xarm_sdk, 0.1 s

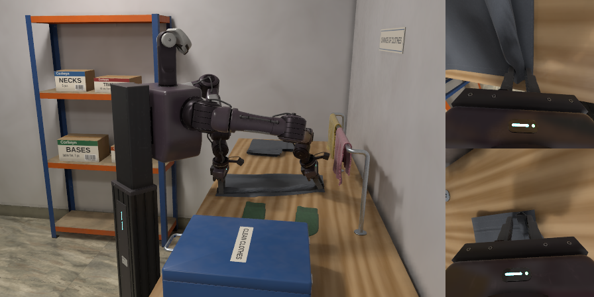R 668 -281 35, 53 -11 -84, -72 -59 -37, 28. L 296 -36 27, 18 15 -97, -78 -58 -23, 22. Base. Camera -783 -1361 674, 61 75 -26, 77 -63 0
right.set_servo_cartesian([668.2, -281.0, 35.1, -156.2, -23.1, -60.2])
right.set_gripper_position(220)
left.set_servo_cartesian([296.4, -35.7, 27.4, -166.6, 0.9, -53.0])
left.set_gripper_position(171)
base.move(0.0, 0.0, 0.0)

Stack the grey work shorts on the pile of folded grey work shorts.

right.set_servo_cartesian([664.7, -284.2, 35.6, -158.2, -23.4, -59.4])
right.set_gripper_position(243)
left.set_servo_cartesian([292.2, -38.5, 27.8, -168.0, 0.7, -53.1])
left.set_gripper_position(213)
base.move(0.0, 0.1, 0.0)
